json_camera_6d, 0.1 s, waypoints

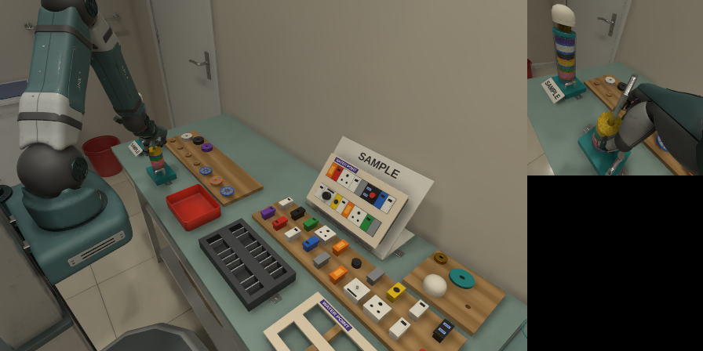R -411 -102 1186, -32 64 70, 51 -50 70, 37, tips 15 11 124, 15 83 125, 6 44 74. Base. Camera 718, -1 -81 -58
{"arm": {"position": [-0.411, -0.102, 1.186], "rotation": [-0.794, -0.585, 0.167, 0.515, -0.501, 0.696], "gripper": 0.037, "thumb": [0.015, 0.011, 0.124], "index": [0.015, 0.083, 0.125], "middle": [0.006, 0.044, 0.074]}, "base": [0.000, 0.000, 0.000]}

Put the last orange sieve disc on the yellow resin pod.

{"arm": {"position": [-0.391, -0.102, 1.175], "rotation": [-0.794, -0.584, 0.169, 0.516, -0.501, 0.694], "gripper": 0.038, "thumb": [0.015, 0.010, 0.124], "index": [0.015, 0.083, 0.125], "middle": [0.006, 0.044, 0.074]}, "base": [0.000, 0.000, 0.000]}
